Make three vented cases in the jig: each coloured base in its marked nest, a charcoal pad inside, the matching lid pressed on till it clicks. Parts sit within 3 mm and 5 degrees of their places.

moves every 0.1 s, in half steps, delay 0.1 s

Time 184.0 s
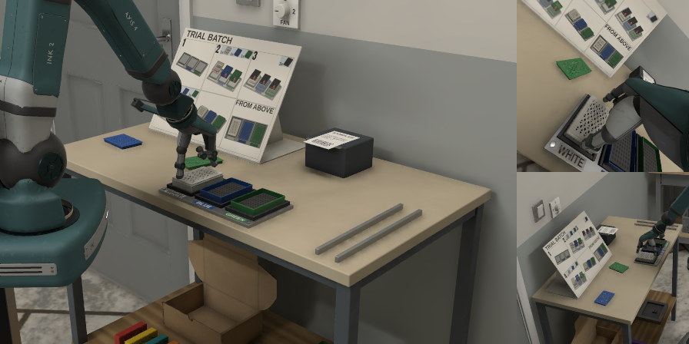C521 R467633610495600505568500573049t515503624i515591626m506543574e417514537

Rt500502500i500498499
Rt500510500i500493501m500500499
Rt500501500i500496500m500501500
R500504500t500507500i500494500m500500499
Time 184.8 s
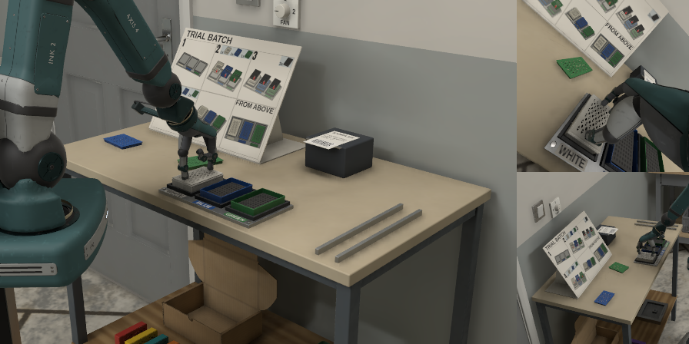C521 R467634610495600505568500573039t515510624i516584625m506544574e418515539

R500524497t500497500i499503501
R498524499
hold
R498524496t500497500
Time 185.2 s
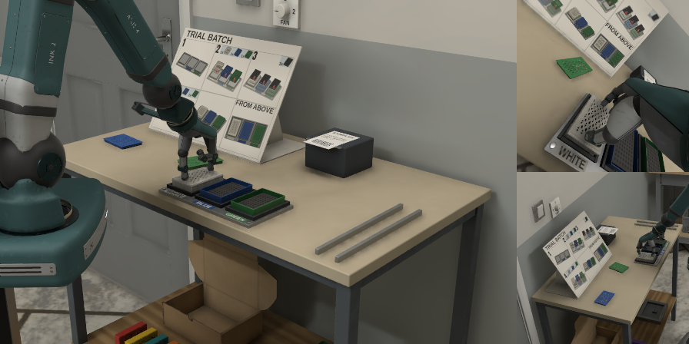C521 R467634610495600505568499573040t515509624i515584626m506544575e419515539

Ri500504500
R498520496t500496501i500505500
R498496499i500506500
R499474504502502501500t500492501i500510500
R498468522510504500500t500495500i500506500
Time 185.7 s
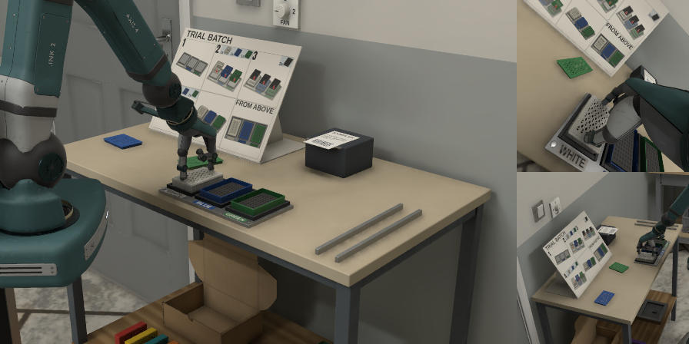C521 R467633610495600505568500573045t515506625i515588626m506544575e418515538

R497478536516506500500t500496500i500504500
R500492546516506502500i500501500
R498498547515506504500t500495500i500503500
R497500546513506506500
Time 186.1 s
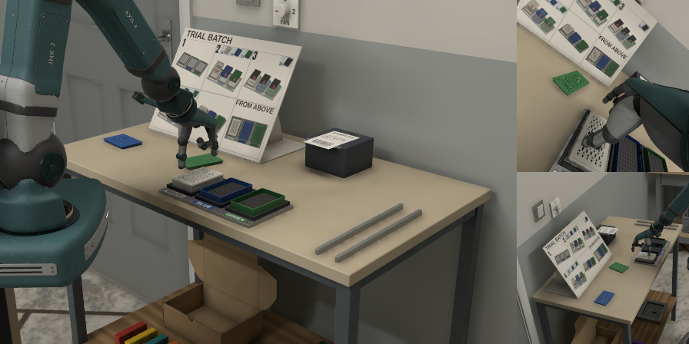C521 R467629620494598516572493569054t515500625i515594626m506544575e418515540

R498500547511508509500t500494500i500506500
R498500547507508511500
R498500547506510512500t500494499i500506499
R497500549507512513500
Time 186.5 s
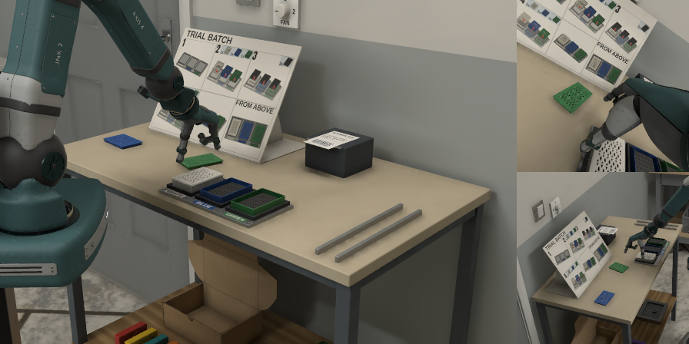C521 R467629629489597522576494565063t515494625i515600625m506544575e420516544

R498502554509512515500t500495499i500505499
R499502566510514516500
R497504572513514516500t500497499
R497504562513512513500
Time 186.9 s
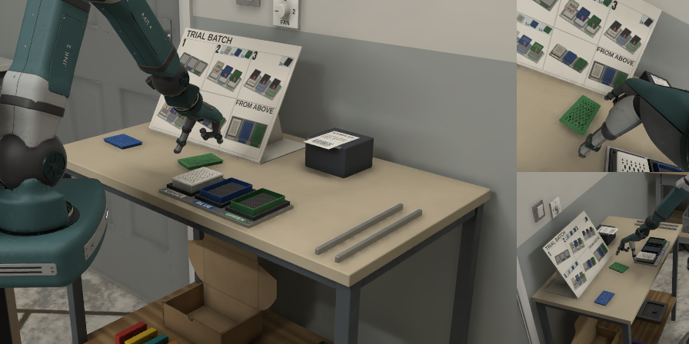C521 R466630642480593530582499557070t515489623i515604624m506544575e423519552

R498502544512508507500
R499500524
R500500510
hold
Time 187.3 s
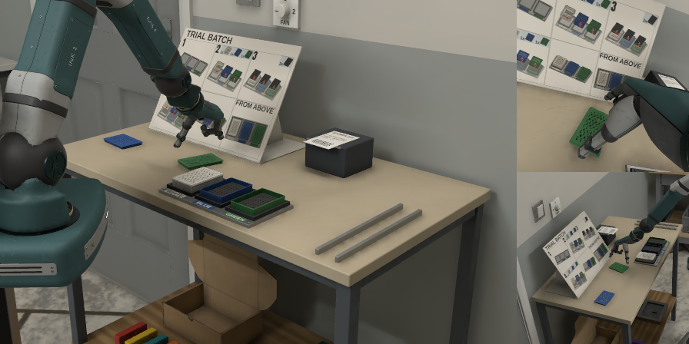C521 R466630651477590537585500553071t515488623i515604624m506544575e425522558

hold
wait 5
R500520500502502501500
R500540497
R501546498502502501500
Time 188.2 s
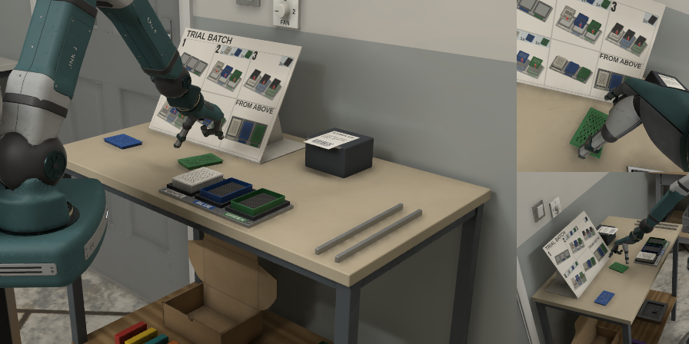C521 R466631651477590537585500553071t515488623i515604624m506544575e426523559

R500540500
R500534500
R500528500
R501516498
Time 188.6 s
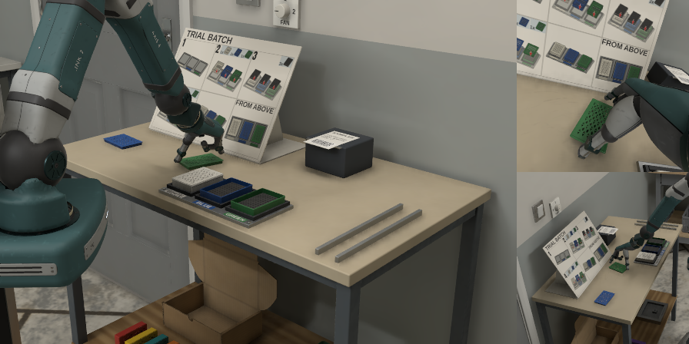C521 R466640651477590538586500552071t515488623i515604624m506544575e428526564

hold
hold
Rt500510501i500494501
Ri500494501
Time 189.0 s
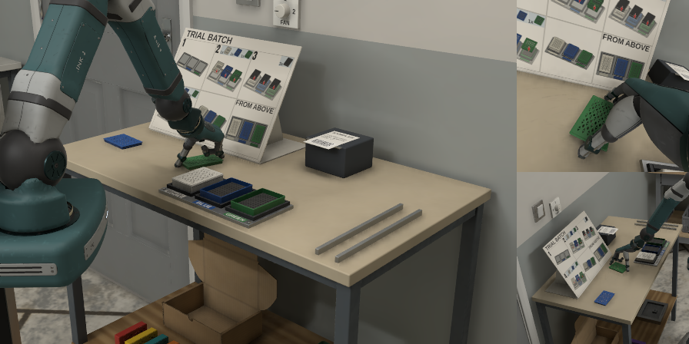C521 R466642651477590538586500552068t515489623i515602625m506544575e429527566

hold
Rt500505502i500499500m500500499
Rm500500498
Rm500500497
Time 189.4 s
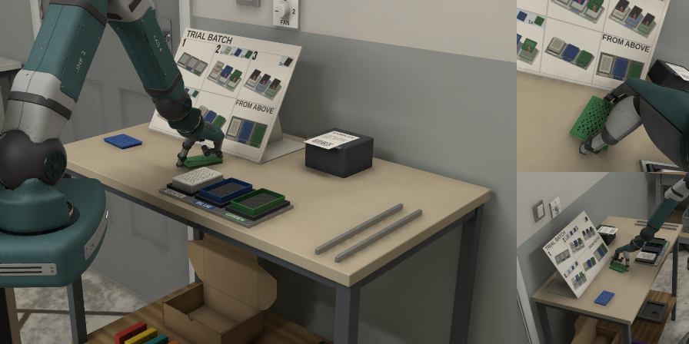C521 R466642651477590538586499552066t515491624i515599626m506544574e429527565

R498498499i500501500m500500497
hold
R499498502
R499496502t500504501i500498501m500500499
